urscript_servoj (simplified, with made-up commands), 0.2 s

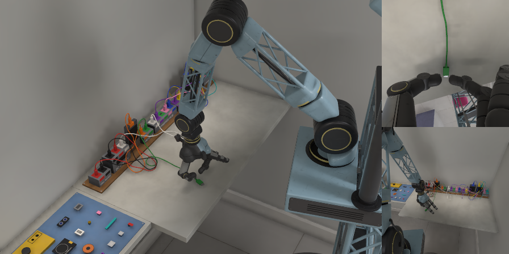R joints -7 41 -13 128 19 17 104, 532 -53 865, -8 -5 -100, -57 -81 9, 14, tips 0 -20 158, 30 122 159, 0 17 160, -30 125 157. Torso joints 589. Base. Camera 122 1434 2290, 22 -76 -61, -96 -27 -2
servoj([-0.1286, 0.7184, -0.2340, 2.2254, 0.3244, 0.3040, 1.8161])
rq_move(231)
set_thumb([0.000, -0.020, 0.158])
set_index([0.030, 0.122, 0.159])
set_middle([0.000, 0.017, 0.160])
set_ring([-0.030, 0.125, 0.157])
set_torso([0.589])
set_base([0.000, 0.000, 0.0000])

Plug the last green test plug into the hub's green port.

servoj([-0.1015, 0.7373, -0.2190, 2.2099, 0.3277, 0.3016, 1.7995])
rq_move(232)
set_index([0.030, 0.126, 0.156])
set_base([0.000, 0.000, 0.0004])
